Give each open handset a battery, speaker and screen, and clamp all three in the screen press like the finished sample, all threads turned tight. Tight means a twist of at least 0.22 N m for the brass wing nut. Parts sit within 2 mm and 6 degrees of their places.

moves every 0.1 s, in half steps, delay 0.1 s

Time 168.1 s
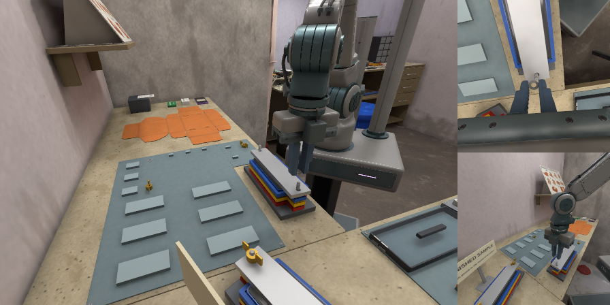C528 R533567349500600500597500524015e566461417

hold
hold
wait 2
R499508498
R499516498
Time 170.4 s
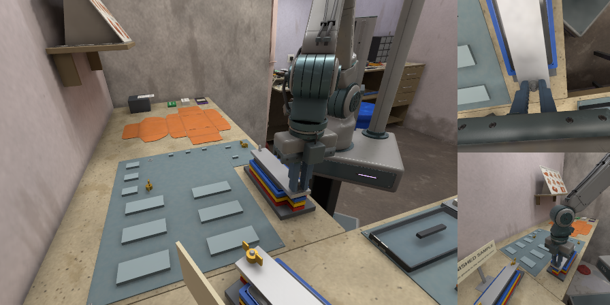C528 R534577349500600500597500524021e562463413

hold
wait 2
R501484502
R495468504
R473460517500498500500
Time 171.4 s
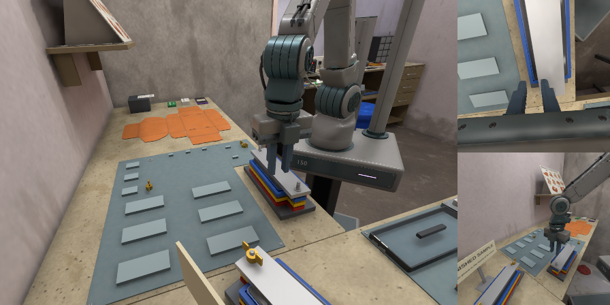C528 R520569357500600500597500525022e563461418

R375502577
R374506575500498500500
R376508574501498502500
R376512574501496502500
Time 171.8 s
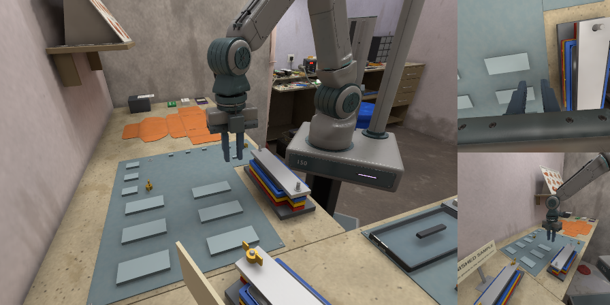C528 R495570373500600499596500527022e553464422

R374512575
R374516575500498500500
R377518576500498500500
R377522576
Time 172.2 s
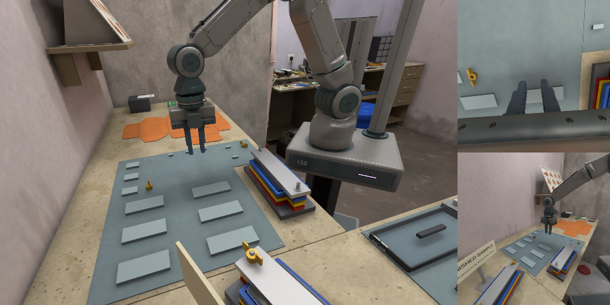C528 R470572388500600500596500529022e540470424

R378522574501498502500
R377528573500496503500
R380532570
R391538565500498500500
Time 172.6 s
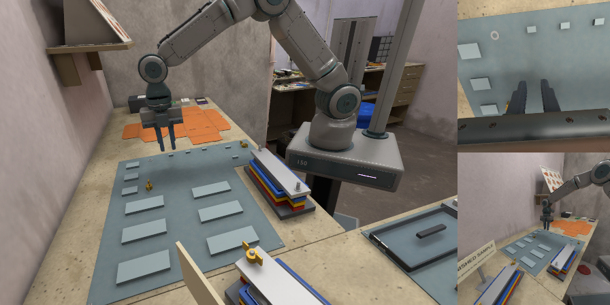C528 R445577403500600500595500531022e523480429

R409540555
R434542539501498502500
R456538528
R477530512
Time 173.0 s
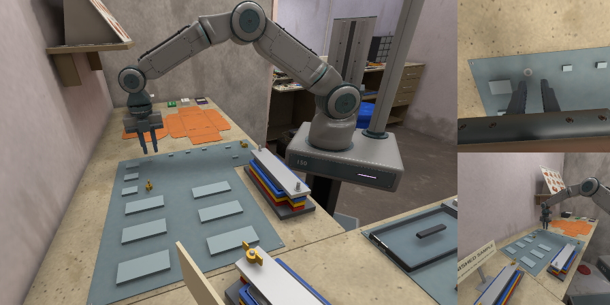C528 R429586414500600500595500532022e510495433

R489520505
R497510500
hold
hold
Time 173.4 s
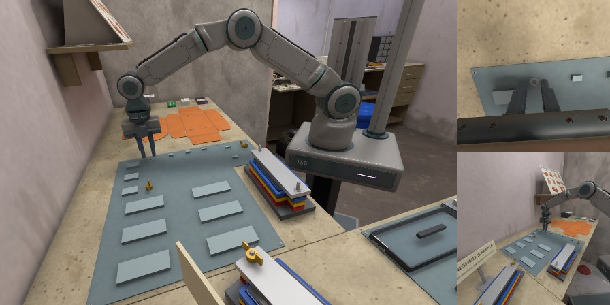C528 R426589415500600500595500532022e507499433

hold
R501512502500500500506
R501522502
R501524502
R500514500
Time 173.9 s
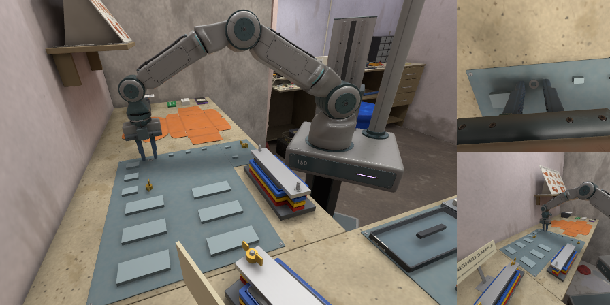C528 R426592415500600500595500532028e506500433

hold
hold
R500502500500500500485
hold
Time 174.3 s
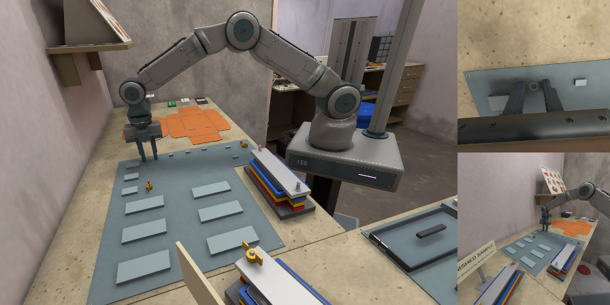C528 R426593415500600500595500532027e506500433

hold
hold
hold
hold
R495492496
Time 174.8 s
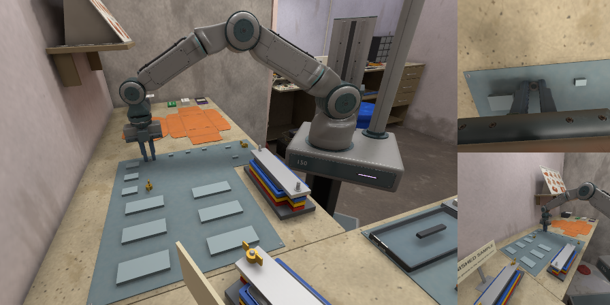C528 R426593415500600500595500532014e506500433

R491482492
R497460475500498500500
R516442464500496500500
R558432455498492501500
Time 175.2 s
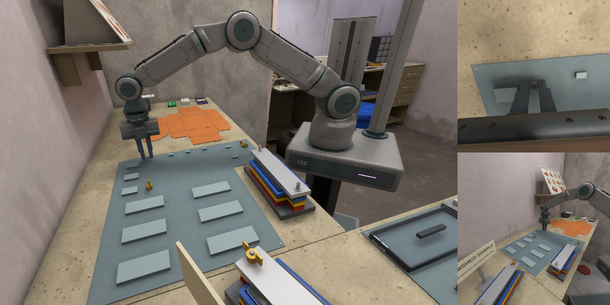C528 R426588412500600500594500533015e506500432

R604436456500492500500
R632442460500492500500
R642452463500492500500
R645462471499492498500
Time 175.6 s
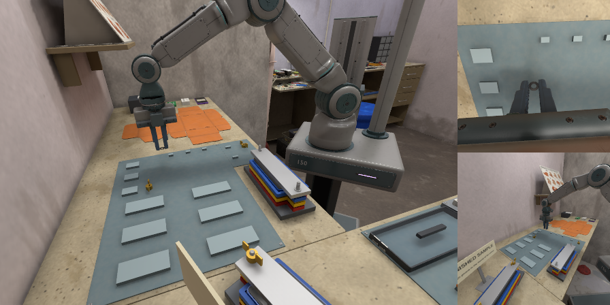C528 R446576403499600500593501538015e520483430

R647466477500492497500
R648470478502492499500
R648474478502492499500
R650478482499492498500
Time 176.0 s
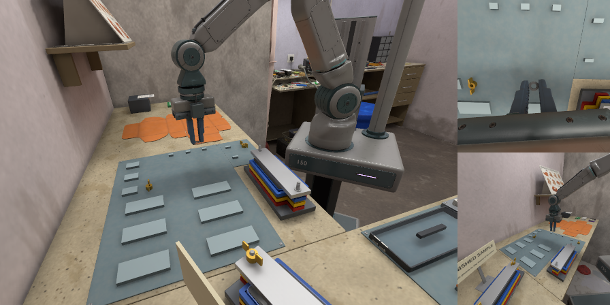C528 R476569398499600500590501543015e542467430

R648482486499492498500
R637490491
R620496494502496499500
R593502499
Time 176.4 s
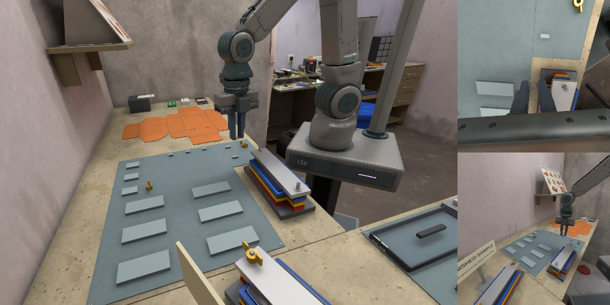C528 R504566396499600500588501547015e566459431

R570506504500496497500
R544508505
R525508504
R511504502500500500500
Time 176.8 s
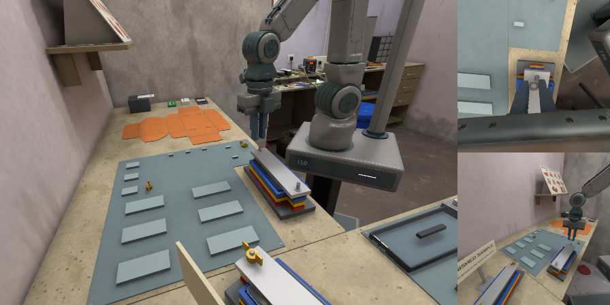C528 R517567396500600500587500549015e578457433

hold
hold
hold
hold
R498508501
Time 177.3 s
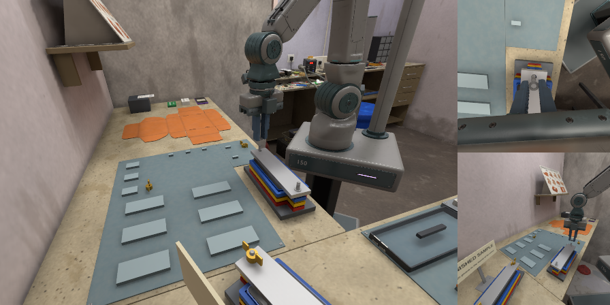C528 R518568396499600500587500549015e579457433

R498518501
R500522500
R500520500
R500518500
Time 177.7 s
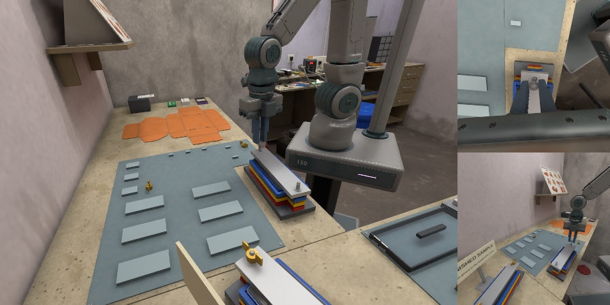C528 R518570396499600500587500549015e577457432

R500516500
hold
hold
hold
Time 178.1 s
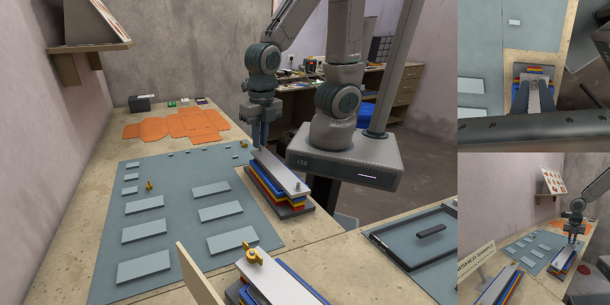C528 R518573396499600500587500549015e574457432

R500510500
R500518500
R500518500
R500512500
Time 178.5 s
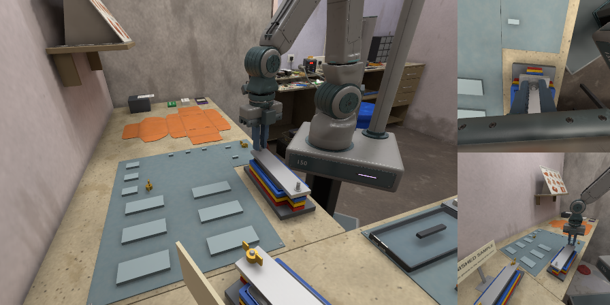C528 R518576396500600500587500549015e573457432

hold
hold
hold
R500500500500500500507
hold
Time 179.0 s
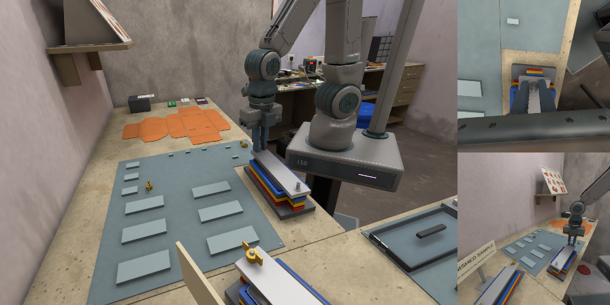C528 R518577396499600500587500549015e572458431

hold
hold
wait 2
R500484500
R498470504
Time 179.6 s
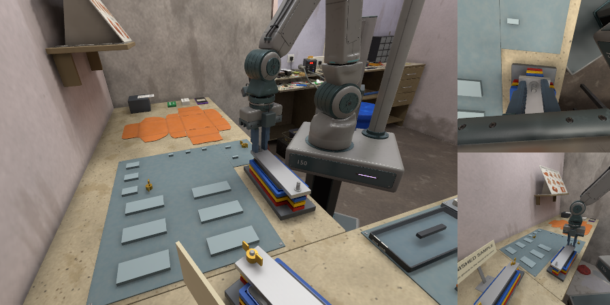C528 R518577396500600500587500549022e572458431

R495462524500504500500
R488466548500508500500
R478480578500514500500
R473498602500518500500
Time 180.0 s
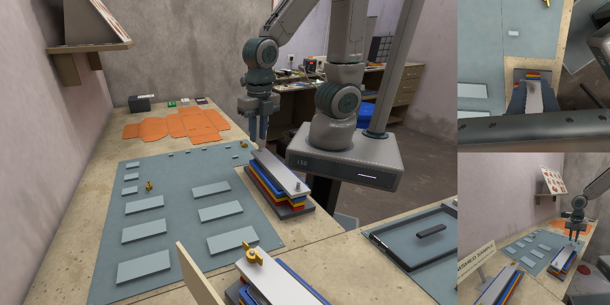C528 R516570403499600500589500545022e578457433

R470518614499518498500
R471532613500518500500
R476542599500516500500
R479548580500514500500
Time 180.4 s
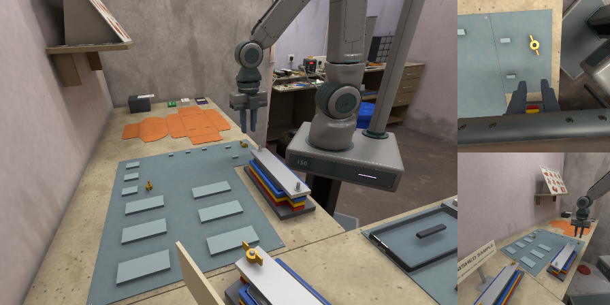C528 R510574425500600500594500534022e577457436

R486548555500510500500
R490544534
R496532515
R498520504
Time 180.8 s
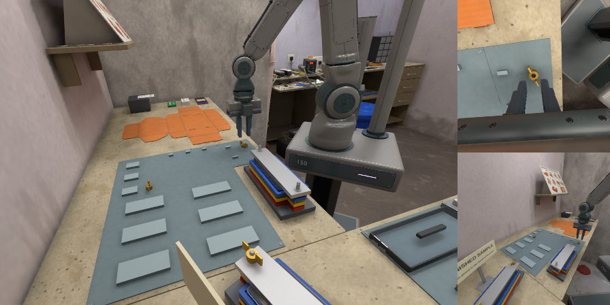C528 R508583435500600499596500528022e567458438

R500510500
hold
hold
hold
R500494500500506500510
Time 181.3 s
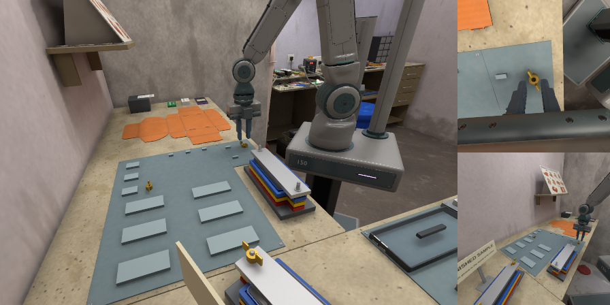C528 R508585435500600499596501528022e565459438

R500488500500516500500
R500488500500538500500
R499492498500560500500
R500496500502584499500
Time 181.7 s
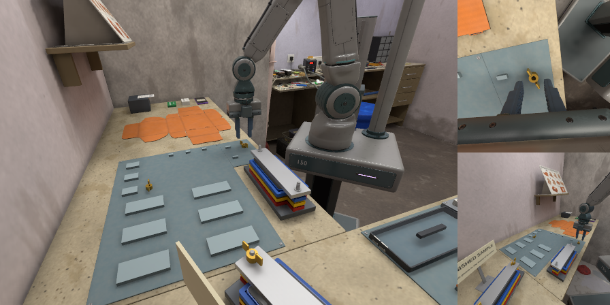C528 R508583435500600499599501516032e566458438

R500496500502602499500
R500498500500610500500
R500500500500612500500
R501502502500612500500
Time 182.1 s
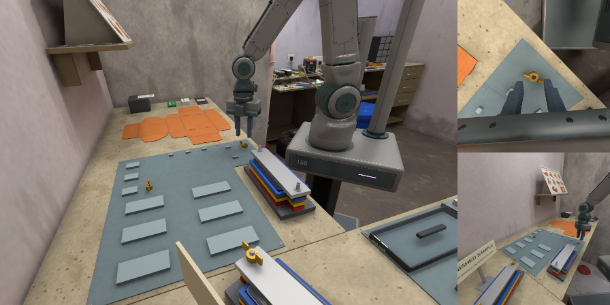C528 R508582435500600500588500453032e567458437

R500502500500612500500e498500504
R500502500500612500500
R500502500500612500500
R500504497500602500500
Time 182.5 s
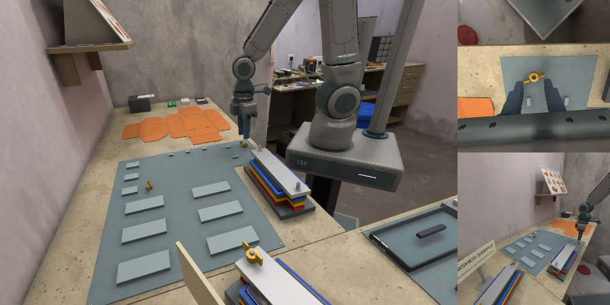C528 R508583436500600500529500404032e566458437

R500506500500588500500
R501506502500570500500
R500506500500552500500
R500504500500534500500
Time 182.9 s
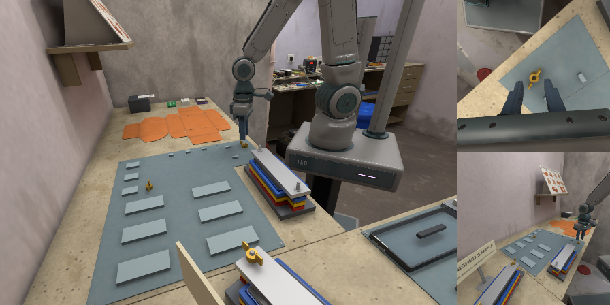C528 R508584435500600500468500405032e566458436

R500504500500520500500
hold
hold
R500500500500500500500
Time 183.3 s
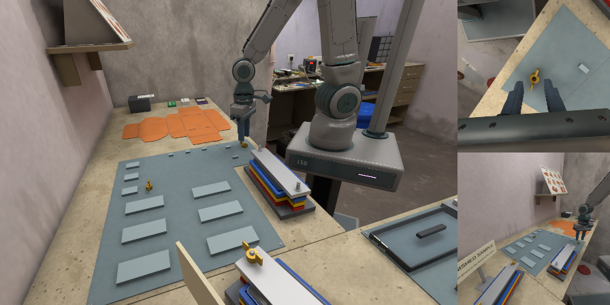C528 R508585435500600500452500412032e565459436

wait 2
R500510500
R500518500
R500524500
R500522500
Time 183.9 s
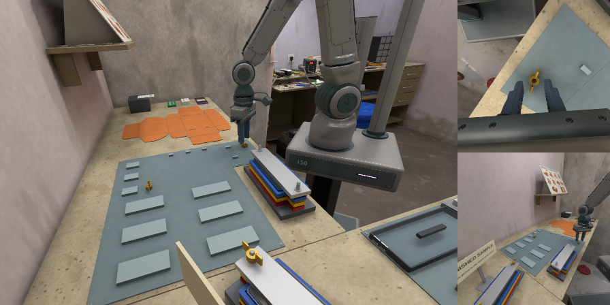C528 R508587435500600500452500412032e563459436

R500522500
R500522500
R500518500
R500512500
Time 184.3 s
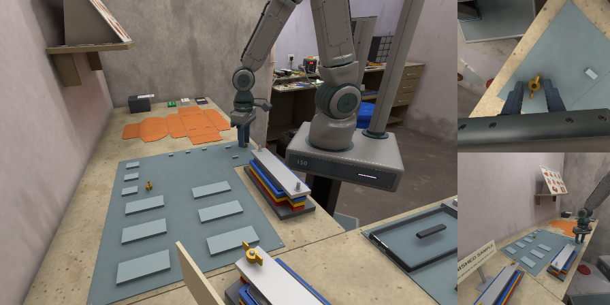C528 R508592435500600500452500412032e559460435

hold
hold
hold
R499500498500500500468
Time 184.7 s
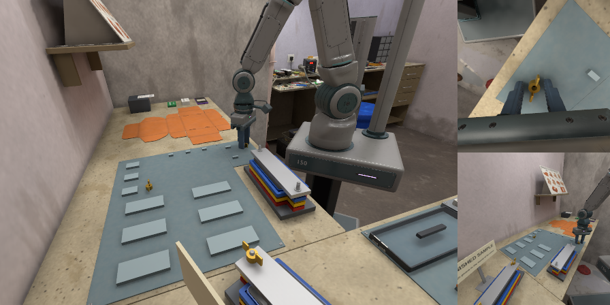C528 R508593435500600500452500412032e557461435

hold
R500500500
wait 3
R493492498
R486480491500498500500
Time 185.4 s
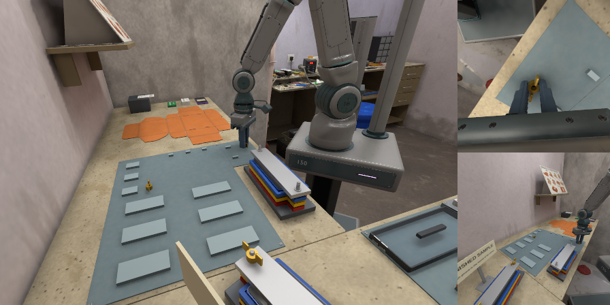C528 R508593435500600500452500412016e557461435

R473464470500488500500
R465450446500472500500
R469440411500450500500
R484436383498430501500
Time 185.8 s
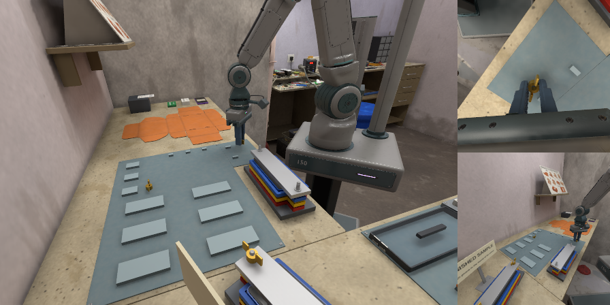C528 R503586430500600500460500408016e560460434

R503440366498416501500
R518446363499410498500
R531454363499406498500
R539460364500404500500
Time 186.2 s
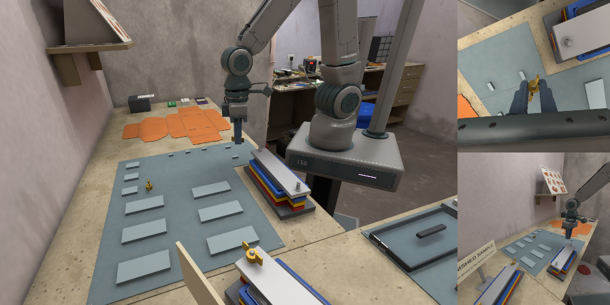C528 R503574405500600500513500401016e565459430

R546464367500404500500
R552468365500404500500
R559476367499404498500
R566482374499404498500
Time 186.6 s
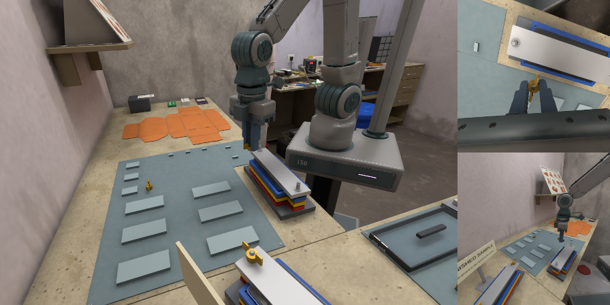C528 R511566377500600500572500431016e567459425

R570490389499414498500e485508473
R570498409498426501500
R562508439498446501500
R553514464499464498500
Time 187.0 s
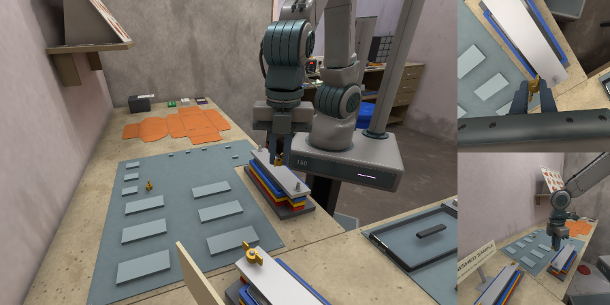C528 R525564354500600500599500485016e564461420

R537514486499482498500
R522512496
hold
hold
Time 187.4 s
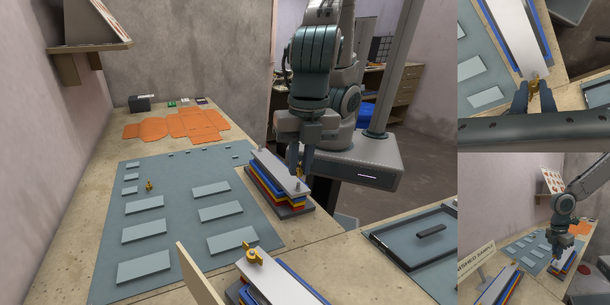C528 R533567350500600500600500502016e564461418

hold
hold
R501508502
R501518502
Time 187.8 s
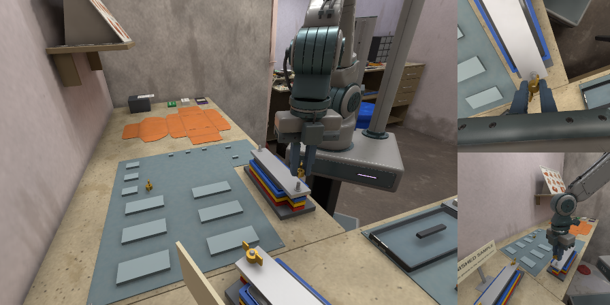C528 R534567350500600499600500502016e565461418

R500522500
R500520500
R500516500
R500514500
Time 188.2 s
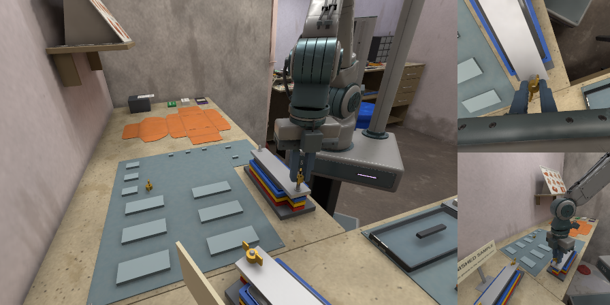C528 R534571350500600500600500502016e563462416

hold
hold
hold
R500506500
R500514500
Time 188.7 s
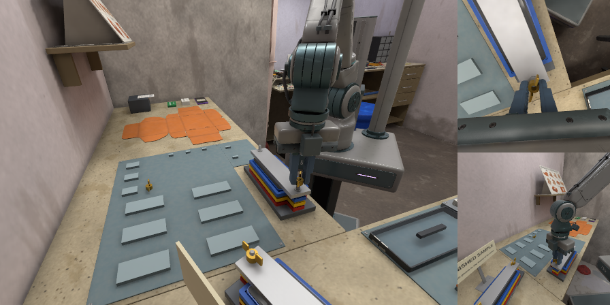C528 R534573350500600499600500502016e562462416

R500514500
R500510500500504500500
R500504500500528500500
R500502500500558500500
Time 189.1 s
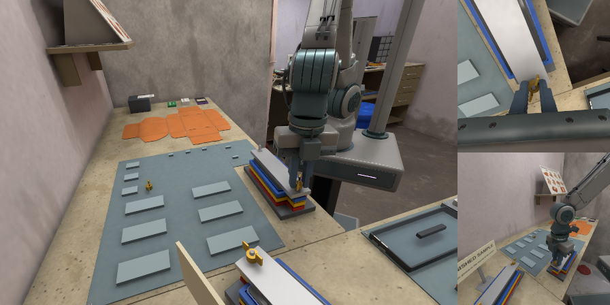C528 R534575350500600499600500501016e561463415

R500500500500590500500
R500500500500612500500
R500500500500622500500
R500500500500624500500
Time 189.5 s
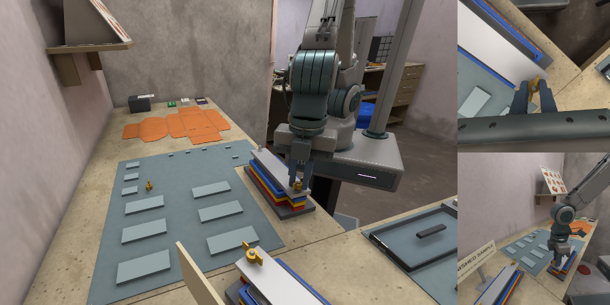C528 R534575350500600500585500448016e563462413

R500500500500624500500
R500500500499624498500
R500500500499624498500
R500500500500620500500
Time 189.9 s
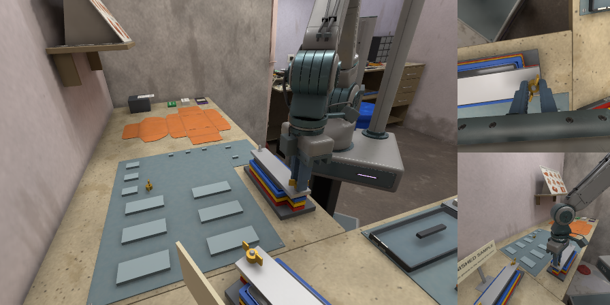C528 R534575350500600499516499401016e566462412

R500500500500598500500
R500500500500570500500
R500500500500538500500
hold
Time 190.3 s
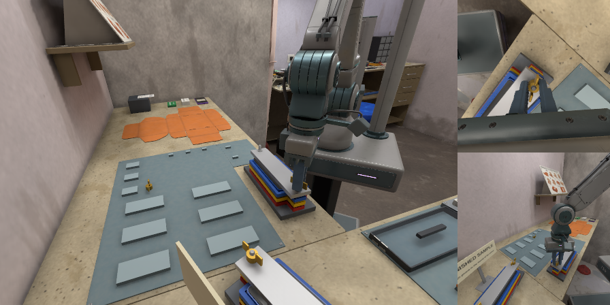C528 R534575350500600499450499414016e568462410

hold
hold
R500500500500500500534
hold
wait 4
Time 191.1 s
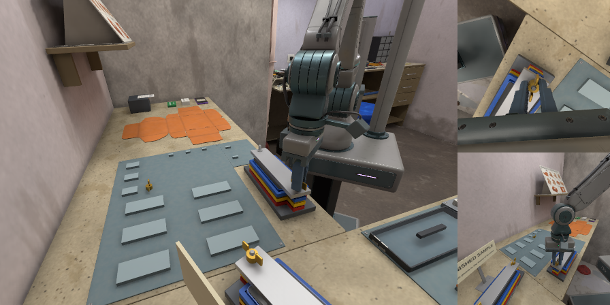C528 R534575350500600499444499417016e568462410

hold
hold
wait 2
R504490505
R507482510
